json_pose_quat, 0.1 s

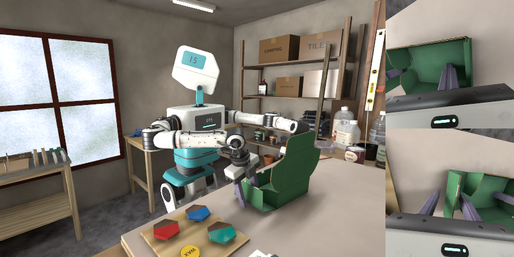R 552 -189 72, 3 30 -95, 12 95 30, 60. L 577 26 52, -4 -34 -94, 11 93 -34, 0. Base. Camera 956 -791 502, -75 62 -22, 64 77 -3
{"right": {"position": [0.552, -0.189, 0.072], "rotation": [0.009, 0.060, 0.987, 0.151], "gripper": 0.060}, "left": {"position": [0.577, 0.026, 0.052], "rotation": [0.012, -0.060, -0.983, 0.171], "gripper": 0.000}, "base": [0.000, 0.000, 0.000]}

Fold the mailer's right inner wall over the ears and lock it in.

{"right": {"position": [0.554, -0.179, 0.066], "rotation": [0.008, 0.062, 0.988, 0.139]}, "left": {"position": [0.577, 0.025, 0.045], "rotation": [0.014, -0.060, -0.984, 0.170]}}
